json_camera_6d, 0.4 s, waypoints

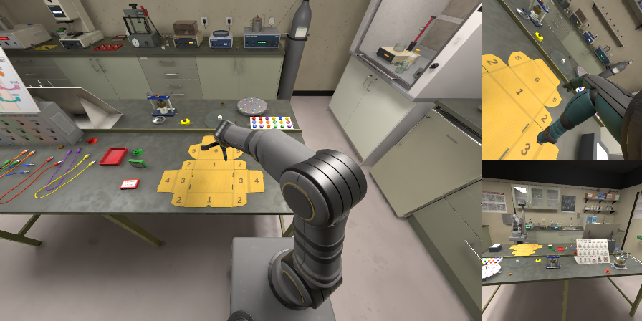R -67 -49 687, 0 60 80, -11 -79 60, 81, tips 13 -15 101, 17 93 103, 3 94 103. Base. Head 0 50. Camera 688, 0 -64 -77
{"arm": {"position": [-0.067, -0.049, 0.687], "rotation": [-0.994, 0.083, -0.067, -0.107, -0.793, 0.600], "gripper": 0.081, "thumb": [0.013, -0.015, 0.101], "index": [0.017, 0.093, 0.103], "middle": [0.003, 0.094, 0.103]}, "base": [0.000, 0.000, 0.000], "head": [0.001, 0.872]}

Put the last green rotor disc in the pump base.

{"arm": {"position": [-0.068, -0.048, 0.687], "rotation": [-0.994, 0.084, -0.066, -0.107, -0.793, 0.600], "gripper": 0.080, "thumb": [0.013, -0.015, 0.101], "index": [0.018, 0.093, 0.102], "middle": [0.003, 0.093, 0.103]}, "base": [0.015, 0.112, 0.006], "head": [0.002, 0.872]}
